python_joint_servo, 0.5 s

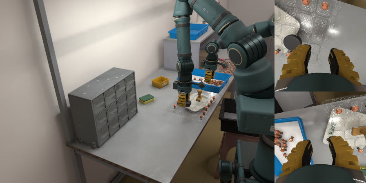R joints -26 93 41 65 -71 65 10, 442 316 120, 1 1 -100, -97 26 -1, 37. L joints 40 34 -31 142 145 13 -128, 170 428 105, 0 0 -100, -98 18 0, 40. Torso joints 72. Camera -941 292 741, 84 29 -45, 30 -95 -7
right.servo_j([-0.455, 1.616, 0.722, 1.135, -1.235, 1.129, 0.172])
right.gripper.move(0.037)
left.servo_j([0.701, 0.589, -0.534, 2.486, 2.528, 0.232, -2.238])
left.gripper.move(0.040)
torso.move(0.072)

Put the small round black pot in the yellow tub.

right.servo_j([-0.233, 1.431, 0.710, 1.371, -1.234, 1.126, 0.104])
right.gripper.move(0.036)
left.servo_j([0.542, 0.591, -0.481, 2.398, 2.590, 0.089, -1.805])
left.gripper.move(0.066)
torso.move(0.071)
